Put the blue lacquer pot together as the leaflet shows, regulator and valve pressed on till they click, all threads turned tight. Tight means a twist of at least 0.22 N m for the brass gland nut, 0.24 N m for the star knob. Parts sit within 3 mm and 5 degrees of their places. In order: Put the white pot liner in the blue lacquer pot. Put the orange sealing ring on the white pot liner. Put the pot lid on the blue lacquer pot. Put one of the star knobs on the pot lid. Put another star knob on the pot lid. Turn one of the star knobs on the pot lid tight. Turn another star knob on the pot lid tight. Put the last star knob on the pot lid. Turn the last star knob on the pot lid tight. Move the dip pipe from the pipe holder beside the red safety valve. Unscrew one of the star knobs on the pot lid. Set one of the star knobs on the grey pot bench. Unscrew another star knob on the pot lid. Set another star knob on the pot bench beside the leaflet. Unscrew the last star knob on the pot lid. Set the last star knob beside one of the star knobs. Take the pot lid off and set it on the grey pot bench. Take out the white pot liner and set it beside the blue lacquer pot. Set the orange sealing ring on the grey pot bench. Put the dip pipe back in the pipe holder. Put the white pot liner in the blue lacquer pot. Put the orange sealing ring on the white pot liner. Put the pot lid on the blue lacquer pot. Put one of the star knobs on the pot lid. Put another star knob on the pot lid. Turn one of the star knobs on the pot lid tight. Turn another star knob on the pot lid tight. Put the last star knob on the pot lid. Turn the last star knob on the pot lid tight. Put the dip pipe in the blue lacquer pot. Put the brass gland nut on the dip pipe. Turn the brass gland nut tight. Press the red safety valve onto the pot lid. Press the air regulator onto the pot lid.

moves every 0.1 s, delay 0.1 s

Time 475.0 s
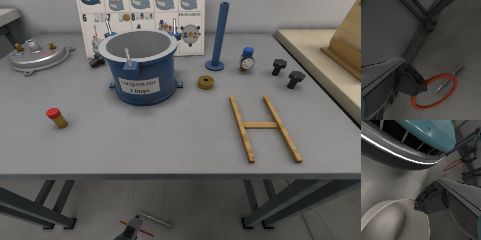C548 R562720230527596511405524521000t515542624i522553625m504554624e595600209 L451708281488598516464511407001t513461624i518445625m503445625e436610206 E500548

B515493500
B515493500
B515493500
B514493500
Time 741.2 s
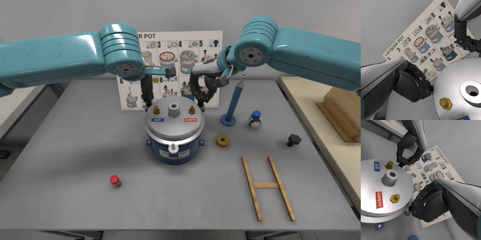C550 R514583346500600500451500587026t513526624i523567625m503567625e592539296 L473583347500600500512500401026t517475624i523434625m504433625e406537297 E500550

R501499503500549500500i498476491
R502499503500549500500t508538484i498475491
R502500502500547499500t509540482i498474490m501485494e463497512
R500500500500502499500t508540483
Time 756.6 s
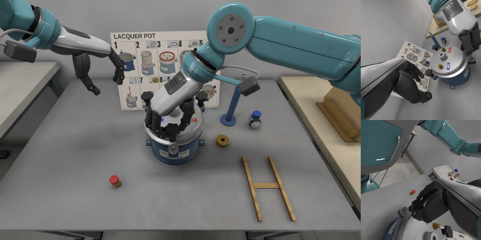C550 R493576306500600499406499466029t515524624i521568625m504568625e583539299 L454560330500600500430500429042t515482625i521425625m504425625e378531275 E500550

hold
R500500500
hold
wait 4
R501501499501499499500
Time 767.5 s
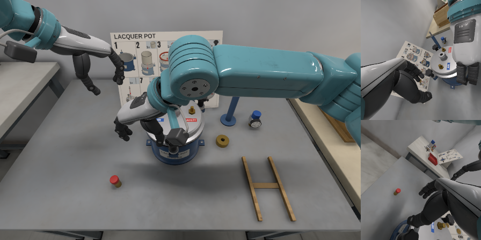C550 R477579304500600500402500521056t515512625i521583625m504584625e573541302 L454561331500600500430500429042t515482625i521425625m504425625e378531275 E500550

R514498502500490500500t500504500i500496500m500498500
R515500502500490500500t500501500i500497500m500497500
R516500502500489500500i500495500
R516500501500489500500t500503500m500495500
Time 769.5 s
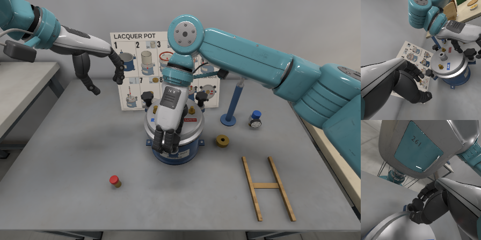C550 R493583306499600500476500403045t515517624i521577625m504577625e558543303 L454560331500600500430500429042t515482625i521425625m504425625e378531275 E500550

R500500500500491499500
hold
R500500500501500500500
hold
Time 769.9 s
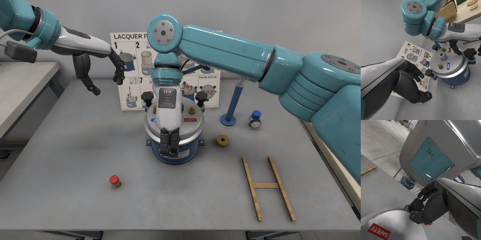C550 R493583306500600500491500400045t515517624i521577625m504577625e555542303 L454561331500600500430500429042t515482625i521425625m504425625e378531275 E500550

hold
R500500501500502500500t500504500i500496500m500496500
R500500501500504500500t500505500i500495500m500495500
R500500500500505500500i500495500m500495500
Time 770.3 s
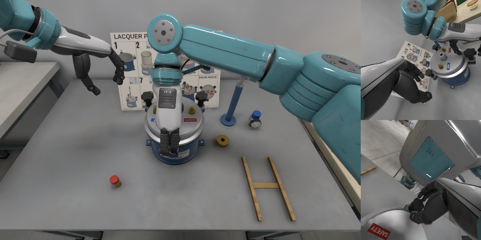C550 R493583306500600500489500401039t515520624i521574625m504574625e556542304 L454561331500600500430500429042t515482625i521425625m504425625e378531275 E500550

R500500500500505500500t500504500i500495500m500495500
R500500500500506500500t500503500i500495500m500495500
R500500500500507500500t500503500i499500500m500495500e507498500
R500500500500510500500t500504500m501500500
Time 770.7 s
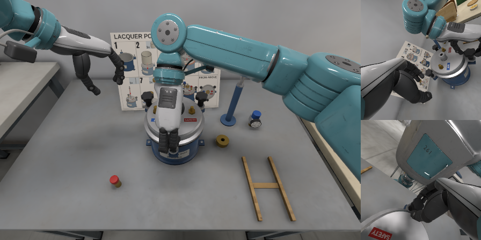C550 R493583306500600500482500402032t515523624i522570626m504569625e558542304 L454561331500600500430500429042t515482625i521425625m504425625e378531275 E500550

R500500501500513500500t500505499i499494499m500498499
R500500501500516500500t502519495i500484496m500493497
R500500500500520500500t503527491i500479494m500488496
R500500500500530501500t504530489i499477493m500487496e530500497
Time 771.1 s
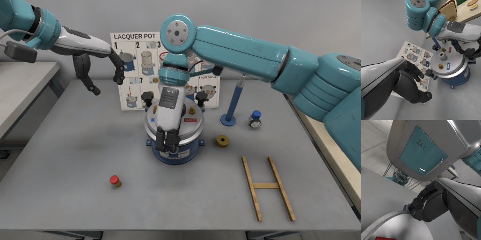C550 R493583306500600500462501407029t515525624i521569625m504569625e564543303 L454561331500600500430500429042t515482625i521425625m504425625e378531275 E500550

R500500500500541501500t504534487i498476492m501487496
R500500500500547500500t505537484i498474490m501487495
R500500501500548500500e540493490
R499500501500547501500
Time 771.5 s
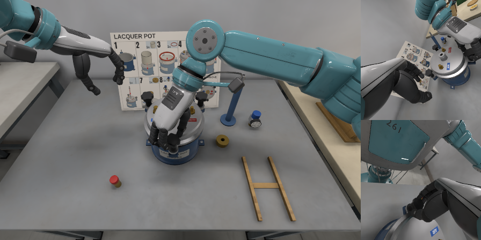C550 R493583306501600501412501452027t515526624i521569625m504567625e580541300 L454561331500600500430500429042t515482625i521425625m504425625e378531275 E500550

R499500501500547501500
R499500501500547501500
R499500500500546501500
R499500500499546501500
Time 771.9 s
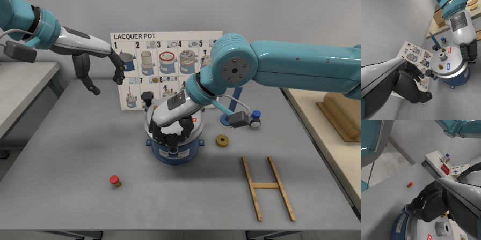C550 R493583306501600501402501518027t516526624i521569625m504567625e589535297 L454560331500600500430500429042t515482625i521425625m504425625e378531275 E500550

R499500501499547501500
R498500501500548501500
R498500502501548500500
R498500502500548500500
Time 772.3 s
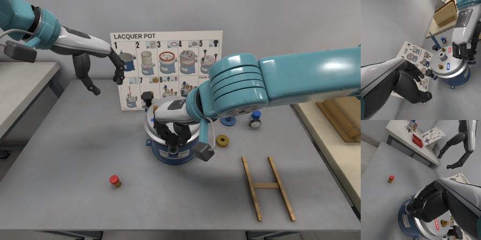C550 R493583306500600500435500576027t515525624i521568625m504567625e582533300 L454560331500600500430500429042t515482625i521425625m504425625e378531275 E500550

R499500502500549500500
R499500502501549500500e451495509
R500500502501549499500e450479505
R500499502500549499500t509539483i499477491e451465499
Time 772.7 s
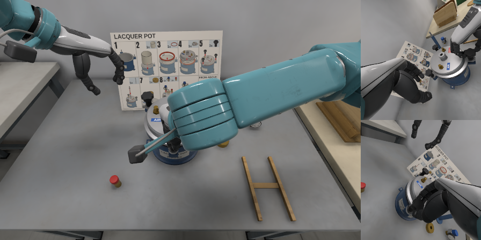C550 R493583305499600500489500599027t511525624i521567625m504567625e563529303 L454560331500600500430500429042t515482625i521425625m504425625e378531275 E500550

R501499503500547499500e453462493
R502499502501537499500t514538484e465475493
R501500500500483500500e516514503
R501500499t518538484m500486495
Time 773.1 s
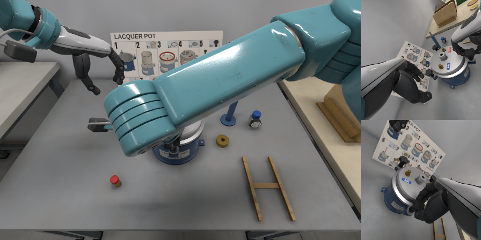C550 R493583306499600501540500592026t506526623i522565625m504568625e555522302 L454560331500600500430500429042t515482625i521425625m504425625e379531275 E500550

hold
hold
Rm500489496
R498500501500504499500e492496499
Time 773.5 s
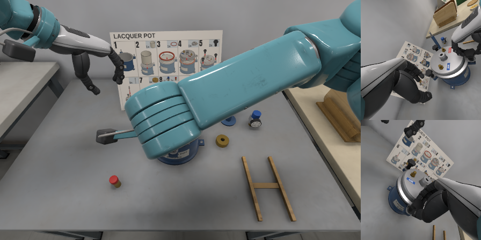C550 R493583305499600500516501599027t514525624i521567625m504567625e559524303 L454560330500600500430500429042t515482625i521425625m504425625e378531275 E500550

R498500501500510498500e486490498
R498500501500514498500e482484496
R499500501500516499500
R500500501500516499500e485496498
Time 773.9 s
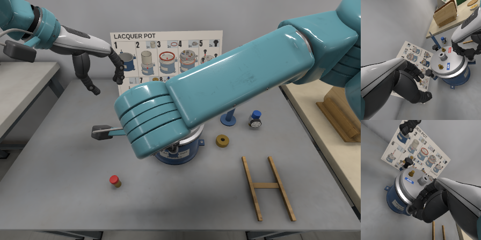C550 R493583306500600500529500596026t511526624i522567625m503567625e553520302 L454560331500600500430500429042t515482625i521425625m504425625e378531275 E500550

R500500501500516499500t515538483m501487495
R500500501500514499500
R500500501500511499500
R500500501500508499500t517538483i498476491
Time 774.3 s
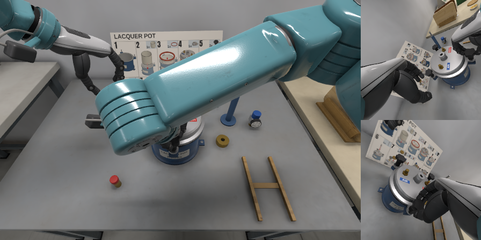C550 R493583306500600500547500588026t510526623i522566625m503567625e549521302 L454560330500600500430500429042t515482625i521425625m504425625e378531275 E500550

R500500501500507500500
R500500501500507500500
R500500501500507499500t518539482
R500500500500498500500
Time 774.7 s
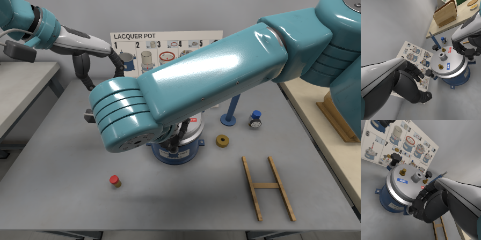C550 R492583306500600500555500584026t510526623i522566625m503567625e547521301 L454560331500600500430500429042t515482625i521425625m504425625e378531275 E500550

hold
Rt519539482
hold
hold
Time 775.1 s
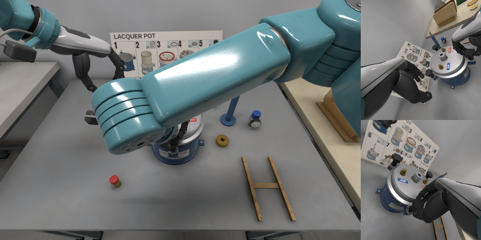C550 R493583306499600501550500586027t513526624i522567625m503567625e548521302 L454560331500600500430500429042t515482625i521425625m504425625e378531275 E500550

R500501501t509521494i498487496m501494498
Rt498500500i500500501m500499500
Rt498499500i500501500m500501500
R500500500t499499500i500502500m500502500
R500495500t501499500i500502500m500502500
R500489500t501499500i500503500m500503500
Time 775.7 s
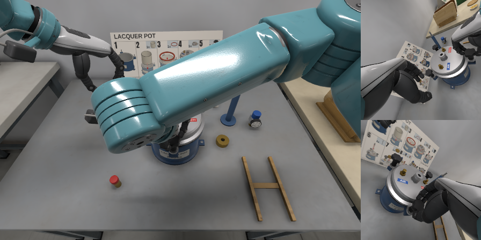C550 R493583306500600500551500586031t511523624i522569625m503569625e548521301 L454560330500600500430500429042t515482625i521425625m504425625e378531275 E500550

R500483500t502493500i500508500m500507500e501483496
R500479500t503494500i499506500m501505500e500474493
R500481500t503496500e500475493
R500486500t502500500e500483494
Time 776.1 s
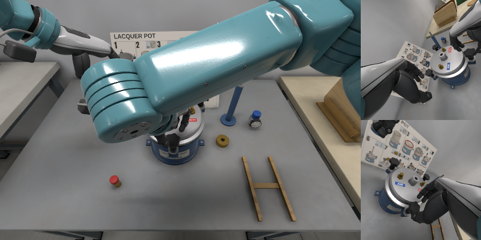C550 R493575306500600501552500586043t513517624i522575626m503575625e549512299 L454560330500600500430500429042t515482625i521425625m504425625e378531275 E500550

R500492500e499490496
hold
R500500500
hold
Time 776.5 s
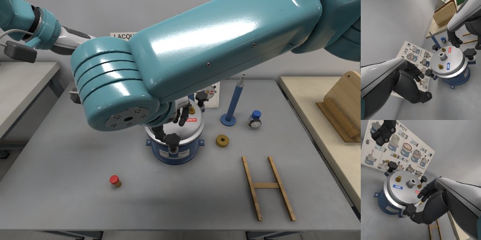C550 R493573306500600500552500586043t515518624i521575626m504575625e549510298 L454561331500600500430500429042t515482625i521425625m504425625e378531275 E500550

hold
Rt500497501i499504501m500496498
Rt500488502i497514502m500483488
Rt500478501i495522500m501470468
Rt501475498i495524497m502475458
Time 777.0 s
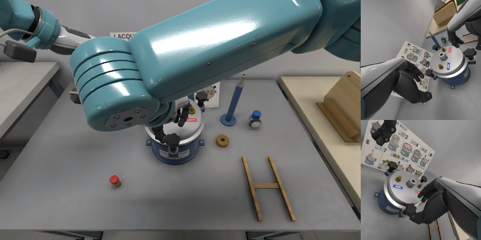C550 R492573306500600500552500586049t514510626i520585627m504564618e549510298 L454560330500600500430500429042t515482625i521425625m504425625e378531275 E500550

Rt501482497i497517496m502486467
Rm501497481
Rt500496499m500499491
Rm500500495
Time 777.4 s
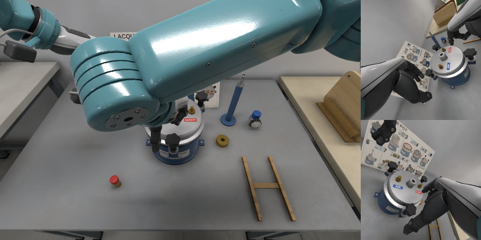C550 R492573306500600500552500586070t515489623i516605624m506543578e549510298 L454560330500600500430500429042t515482625i521425625m504425625e378531275 E500550

hold
Rt500501500i499495501
R504499504500498500500t500506501i499487502e506493498
R510497510500496500500t500511501i500483501e513487496
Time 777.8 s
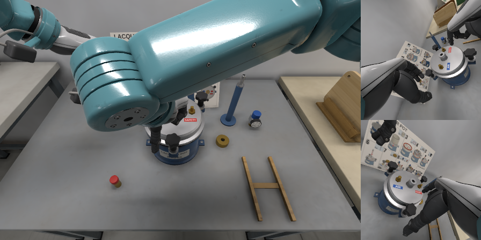C550 R493573306500600500551500586067t515490623i515600625m506543574e550509298 L454561330500600500430500429042t515482625i521425625m504425625e378531275 E500550

R519494518500493500500t500515501i500485501e527486496
R527492525500490500500t500513500i500488500
R533490531500488500500t500512500i500487500
R536490534500487500500t500513500i500488500
